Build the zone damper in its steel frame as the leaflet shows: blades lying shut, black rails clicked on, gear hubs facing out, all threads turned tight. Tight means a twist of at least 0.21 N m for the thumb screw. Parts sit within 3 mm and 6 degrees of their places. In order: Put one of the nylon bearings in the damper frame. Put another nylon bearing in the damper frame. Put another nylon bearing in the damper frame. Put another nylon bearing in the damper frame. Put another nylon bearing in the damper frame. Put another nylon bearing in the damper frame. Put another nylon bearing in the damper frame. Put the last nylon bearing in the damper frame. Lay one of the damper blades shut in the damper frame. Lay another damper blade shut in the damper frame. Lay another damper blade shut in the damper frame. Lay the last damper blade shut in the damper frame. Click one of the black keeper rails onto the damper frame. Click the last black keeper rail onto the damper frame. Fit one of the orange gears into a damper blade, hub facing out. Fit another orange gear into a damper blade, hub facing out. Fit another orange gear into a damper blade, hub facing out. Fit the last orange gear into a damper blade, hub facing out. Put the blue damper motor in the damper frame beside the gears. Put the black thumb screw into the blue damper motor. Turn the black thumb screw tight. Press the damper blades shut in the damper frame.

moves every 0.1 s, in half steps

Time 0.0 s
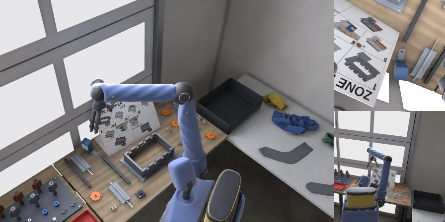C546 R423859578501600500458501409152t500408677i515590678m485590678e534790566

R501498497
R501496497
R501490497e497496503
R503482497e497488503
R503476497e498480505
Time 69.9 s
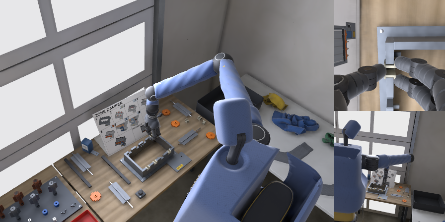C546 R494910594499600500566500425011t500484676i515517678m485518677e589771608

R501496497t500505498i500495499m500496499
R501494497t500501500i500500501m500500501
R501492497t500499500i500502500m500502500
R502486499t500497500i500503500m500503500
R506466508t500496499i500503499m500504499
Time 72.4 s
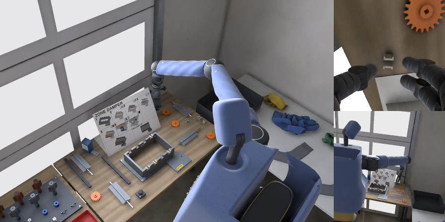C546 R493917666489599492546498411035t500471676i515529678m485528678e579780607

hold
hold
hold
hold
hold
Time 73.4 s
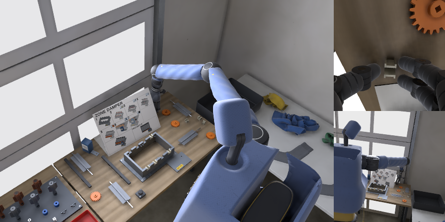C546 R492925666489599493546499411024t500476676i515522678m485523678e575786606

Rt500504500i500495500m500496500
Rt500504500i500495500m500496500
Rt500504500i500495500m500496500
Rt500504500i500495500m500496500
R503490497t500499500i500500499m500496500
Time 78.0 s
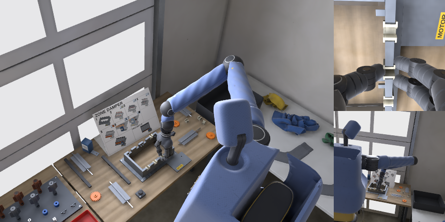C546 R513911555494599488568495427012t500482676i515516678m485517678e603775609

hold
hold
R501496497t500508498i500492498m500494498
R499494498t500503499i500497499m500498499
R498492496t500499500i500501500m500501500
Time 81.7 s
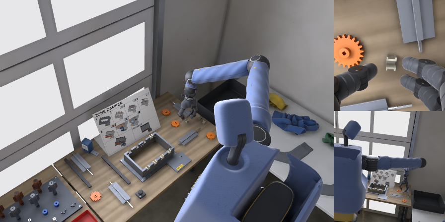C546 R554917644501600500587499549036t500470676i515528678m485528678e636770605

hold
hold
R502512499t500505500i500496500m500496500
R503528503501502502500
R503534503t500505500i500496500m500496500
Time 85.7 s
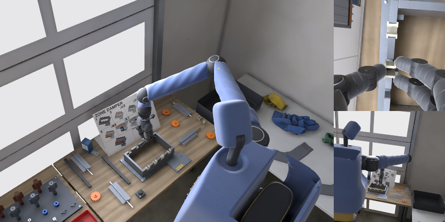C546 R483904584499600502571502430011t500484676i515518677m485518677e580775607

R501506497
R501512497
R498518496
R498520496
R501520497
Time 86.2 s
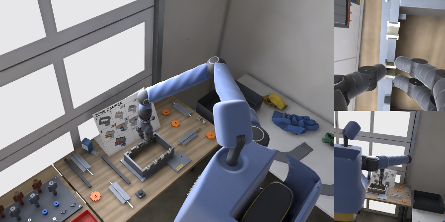C546 R483908584498600502572503430011t500484676i515518677m485518677e580778607

R501512497
hold
hold
hold
Rt500505498i500496499m500496499
R500494496t500499500i500499500m500499500
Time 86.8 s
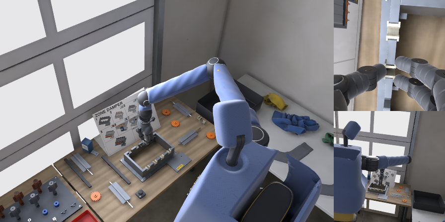C546 R483910584498600502572503430012t500484676i515518678m485518677e580779607

R500490496t500499500i500502500m500501500
R502486499t500498500i500503500m500503500
R509472505500506500500t500497500i500504500m500504500
R524458513500512500500t500490500i500508500m500508500
R547462531500522500500t500490500m500507500
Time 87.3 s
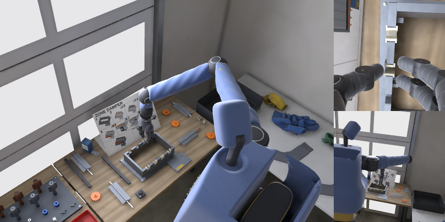C546 R486905586498600502569503427022t500478676i515523678m485523678e584776608

R570480547499532498500t500492500m500506500e574488508
R584492558497540499500i500503500e584492505
R590496562497542499500
R591496564498544501500
R592500561500544500500
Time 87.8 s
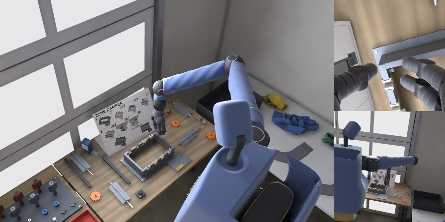C546 R506903601498600501540502408036t500470676i515528678m485528678e607775609

R592496561499544498500
R590496562499542498500e584500490
R591498564500544500500e578498488
R590502562500544500500e579498485
R590508562500544500500e570502485
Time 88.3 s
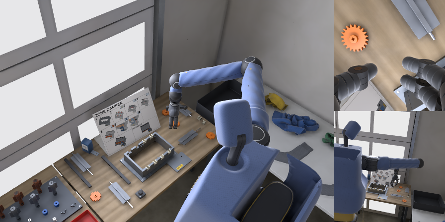C546 R528903616499600501505501400036t500470676i515529678m485528678e630774606

R591512564500542500500
R590514562499542498500
R592516561499542498500
R590516562500542500500
R589516560502542499500
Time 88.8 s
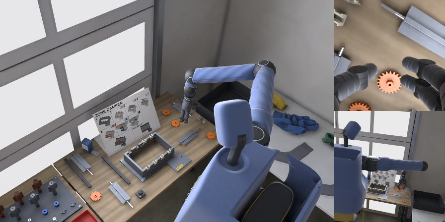C546 R551908633500600499467499406036t500470676i515529678m485528678e647776601

R589516560502544499500e536502488
R589516560500544500500
R581518557500538500500
R575522547501534497500
R550524532502524499500
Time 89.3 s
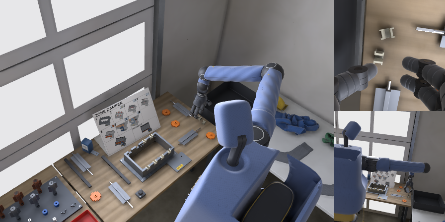C546 R575914651500600499433499426036t500470676i515529678m485528678e656777598

R528520518502514499500
R513510505
R502500499
hold
hold
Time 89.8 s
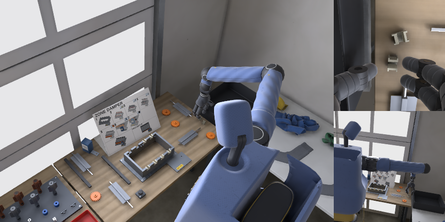C546 R579917653500600499428500431036t500470676i515529678m485528678e656778598

R497504493
R493512490
R494518492
R497520493
R499520494
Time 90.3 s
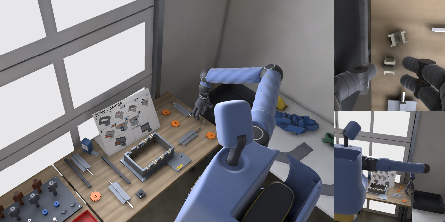C546 R578921652501600499428500431036t500470676i515529678m485528678e654779598

R498516496
R499508498
hold
hold
hold
hold
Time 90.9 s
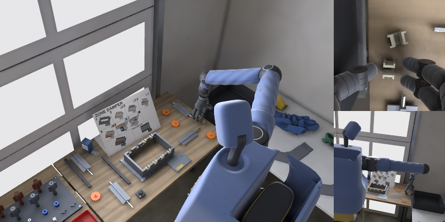C546 R578924652500600499428500430036t500470676i515529678m485528678e653780599

Rt500504500i500496500m500497500
Rt500505500m500496500
Ri500496500m500496500
Rt500505500i500496500m500496500
Rt500504500i500496500m500496500
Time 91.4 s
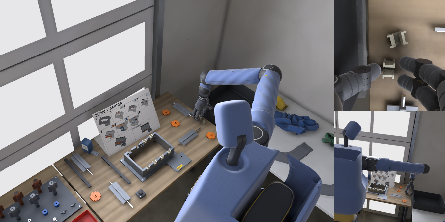C546 R578924652500600499428500430024t500477676i515523678m485524678e653780599

Rt500504500i500496500m500496500
Rt500504500i500496500m500496500
Rt500504500i500496500m500496500
Rt500504500i500496500m500496500
Rt500504500i500496500m500496500
Rt500501500i500499500m500499500
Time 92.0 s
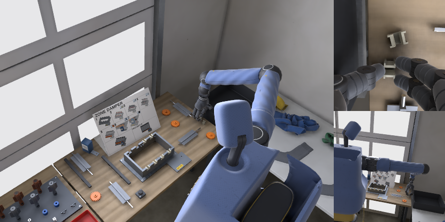C546 R578924652500600499428500430014t500482677i515518678m485518678e653780599

Rt500505497i500496498m500496498
Rt500510496i500493497m500493497
Rt500511495i500492497m500492497
R497492495500498500500t500511496
R484470483500492500500
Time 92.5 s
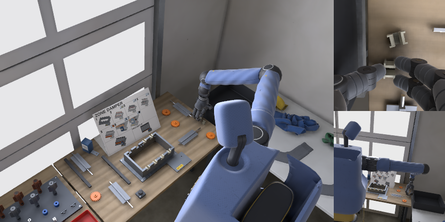C546 R577923652500600499429500430012t500483676i515517677m485517677e654780599

R464448470500484500500e496482502
R439446453500474500500e480482509
R422456441500468500500
R413466435500464500500
R415466436500464500500
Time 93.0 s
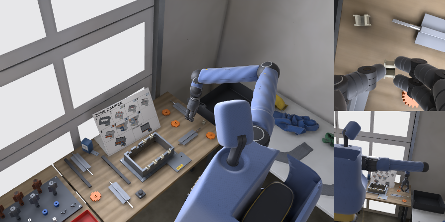C546 R562913640500600500447500415011t500483676i515517677m485517677e650777600

R413468435497464499500
R412466433497462499500e440494519
R412466433500462500500e440492519
R414466432500462500500e438494518
R415470431498462501500e435500517
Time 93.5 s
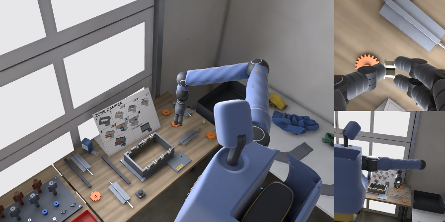C546 R537904622501600500482500402011t500483676i515517677m485517677e636775604

R412466433498462501500e432492516
R413476430500462500500e422494516
R412482433500464500500
R408488430498462501500
R411494431498462501500
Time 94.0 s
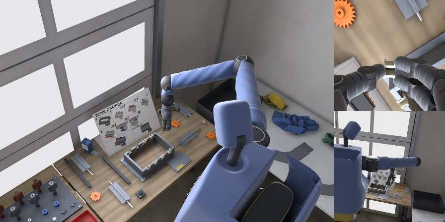C546 R514900604500600500516500401011t500483676i515517677m485517677e616774608

R411496431500462500500
R410496429500462500500e402502503
R410498429500460500500e401500500
R411498431500460500500e403500496
R410496429498462501500e399506492
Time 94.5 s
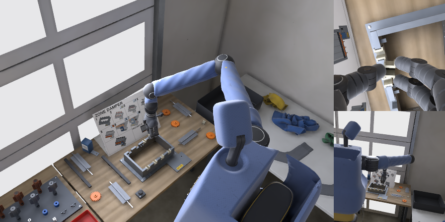C546 R493900589501600500547499412011t500483676i515517677m485517677e590774609

R411496431498462501500e402506488
R418500437501464502500e407506486
R433510445501470502500e425510486
R454512462501480502500
R475514479500490500500
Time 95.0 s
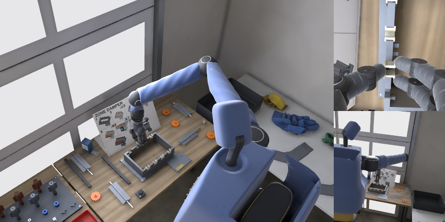C546 R474902574501600500570499429011t500483676i515517677m485517677e569775605

R491508491500496500500
hold
hold
hold
R500500496502502504500
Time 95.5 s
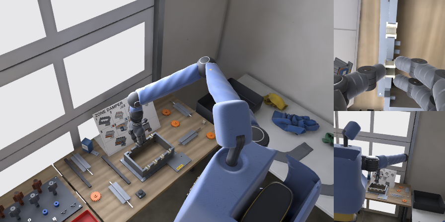C546 R473903574501600500571499430011t500483676i515517677m485517677e567776605

R500504496503506507500
R503506497
R501506497
R499512498
R499518498
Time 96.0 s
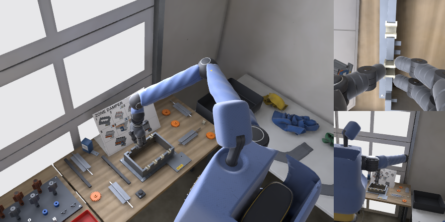C546 R473907573498600501569502428011t500483676i515517677m485517677e568778605

R501522497
R501520497
R501512497503500501500
hold
hold
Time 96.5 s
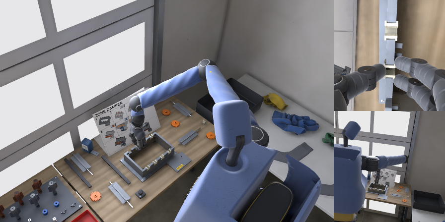C546 R473910574498600502569503428011t500483676i515517677m485517677e568780605

R500496496t500508497i500494498m500494498
R500494496t500503499i500498499m500498499
R501492497t500499500i500501500m500501500
R502486499t500498500i500502500m500502500
R511470504499498498500t500497500i500503500m500503500
R526458512t500496500i500504500m500504500
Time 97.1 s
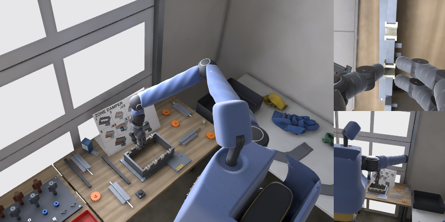C546 R474907574498600502569503428016t500481676i515519678m485520678e569779605

R550464527500496500500t500490500i500509500m500509500e554476512
R574480541500494500500t500491500e582482515
R590490551500494500500e594490514
R596496555499492498500e600492511
R597500557499492498500t500499500e603494508
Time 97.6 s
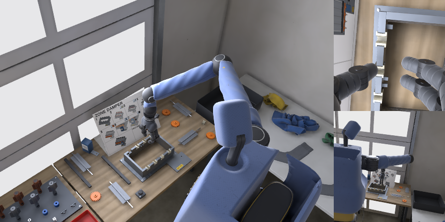C546 R493903585498600501573502432035t500471676i515528678m485528678e590774609

R595496558499492498500e598494503
R599496556501492497500e601496500
R599498556501492497500e599498496
R599498556499492498500e598498492
R597496557499492498500e596496489
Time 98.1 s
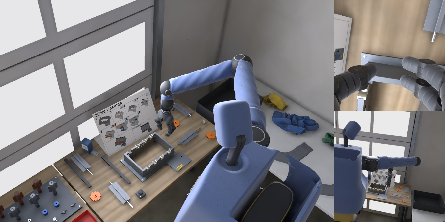C546 R517903601499600501578501437036t500470676i515528678m485528678e617772608

R599502556499492498500e593496486
R596506555502492499500e583498484
R594510556502492499500
R596512555502492499500
R598516554499492498500
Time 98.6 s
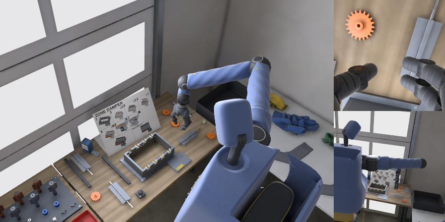C546 R540905615499600500582501443036t500470676i515528678m485528678e640772604

R597514557499494498500
R596512555502494499500
R593512554502492499500
R596514555502492499500
R596514555499492498500
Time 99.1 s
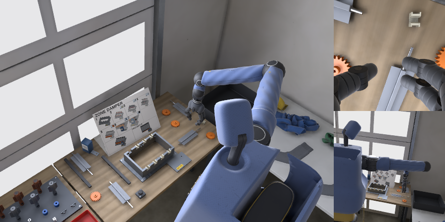C546 R565910630500600500586500449036t500470676i515528678m485528678e657773597

R590516551499492498500
R576518544502494499500
R555522529502496499500
R530520513e497500503
R512512503
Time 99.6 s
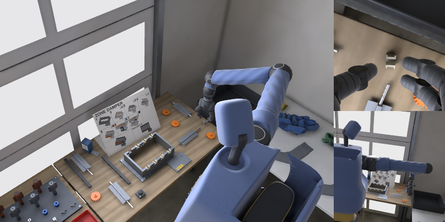C546 R584916641500600499589499454036t500470676i515528678m485529678e664774594

R503500501
hold
hold
hold
hold
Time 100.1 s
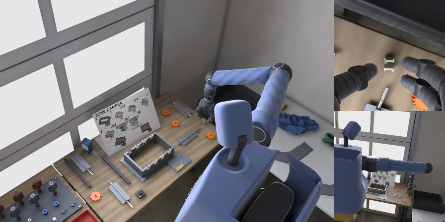C546 R585917642501600499588499453036t500470676i515528678m485529678e664773594

R498512496t500505500i500496500m500496500
R498526496
R498534496t500505500
R498528496t500505500i500496500m500496500
R500516496t500505500i500496500m500496500
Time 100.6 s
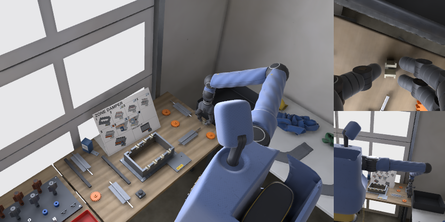C546 R584924642501600499588499453023t500477676i515523678m485523678e661775596

Rt500505500i500496500m500496500
Rt500505500i500496500m500496500
Rt500505500i500496500m500496500
Rt500505500i500496500m500496500
R497492497t500501500i500501500m500501500
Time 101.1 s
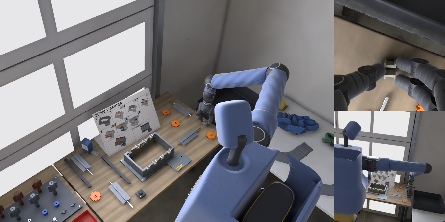C546 R584924642501600499588499453014t500483677i515519678m485519678e661775596

R481472487t500504498i500497499m500497499
R461450472500502500500t500508496i500494498m500494498
R435448455500504500500t500511495i500491497m500491497
R418458446500506500500
R408466439500506500500i500491497m500491497
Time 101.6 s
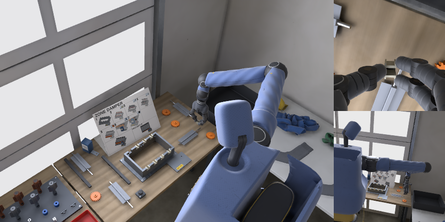C546 R572915634500600500587500451012t500484676i515518678m485519678e658774597

R405468438500506500500e441494525
R407470437499506498500e435492526
R403468439500506500500e430494526
R407470437498508501500e431500523
R407470437498508501500e429498522
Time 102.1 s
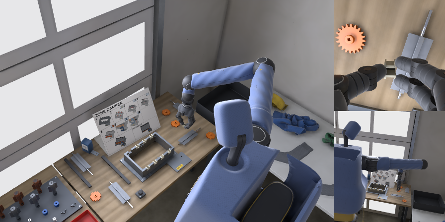C546 R546907617500600500584500445011t500484676i515518678m485518678e643772603

R407468437498506501500e428498520
R407470437500506500500e421498519
R404472436500506500500e418494518
R404476436500506500500e413494516
R409484436498506501500
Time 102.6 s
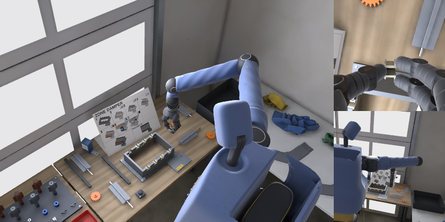C546 R521901601501600500580500441011t500484676i515518678m485518678e622771608

R404486436498506501500
R407496437500506500500
R404498434500506500500e393510503
R402496435500508500500e394508499
R404496436500508500500e396508495
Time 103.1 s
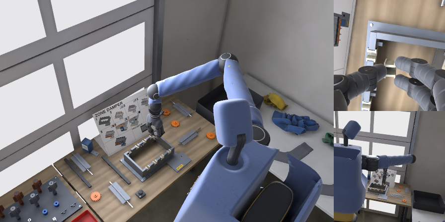C546 R497900585501600500576499435010t500485676i515517677m485518677e595772609

R404498434501506502500t500508497i500494498m500494498e399512492
R404496436501506502500t500506498i500496498m500495498e399508487
R405494438499506503500
R406496435498506501500
R415504440500506500500t500507497i500495498
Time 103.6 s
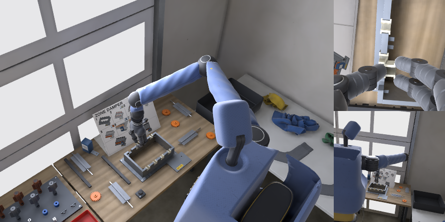C546 R472900569501600499573499431011t500484676i515517677m485518677e568774605

R426506448501506502500
R448512464501504502500
R473516479t500508497m500494498
hold
R500502496
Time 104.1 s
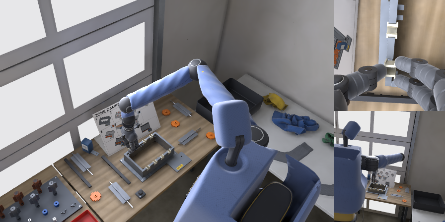C546 R462903563501600500571500430011t500485676i515517677m485518677e555778601

hold
hold
R500498496511506510500
R502502495520512519500e520502506
R504504494514510516500i500494498m500493498
